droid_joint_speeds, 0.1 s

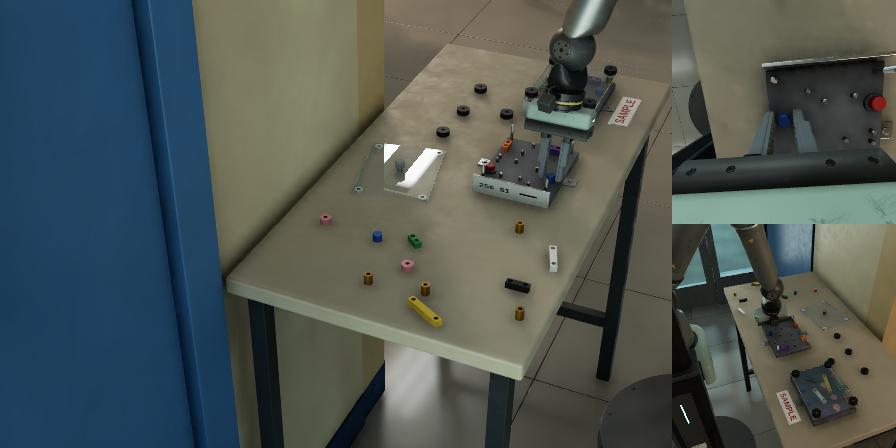R joints 111 30 20 136 14 17 -106, 74 -349 834, 24 -1 -97, -1 -100 0, 21. Torso joints 520. Camera 1689 48 1849, -73 -38 -57, -44 90 -3

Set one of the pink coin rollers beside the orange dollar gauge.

[0.00, -0.21, 0.04, 0.03, 0.03, 0.16, 0.05, 0.73, 0.000]
